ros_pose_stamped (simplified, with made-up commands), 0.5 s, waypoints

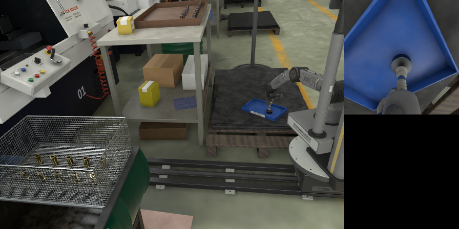R 666 41 69, 0 0 -100, -99 -17 0, 40. Base. Camera -1123 1020 1246, 85 -9 -51, -16 -98 -9
pose: {position: {x: 0.6664, y: 0.0412, z: 0.0689}, orientation: {x: -0.765, y: 0.645, z: -0.001, w: 0.002}}
gripper: {position: 0.0400}
base: {forward: 0.0000, left: 0.0000, turn_left: 0.000}

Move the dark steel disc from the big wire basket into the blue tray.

pose: {position: {x: 0.6477, y: 0.0392, z: 0.1555}, orientation: {x: -0.760, y: 0.641, z: -0.076, w: 0.073}}
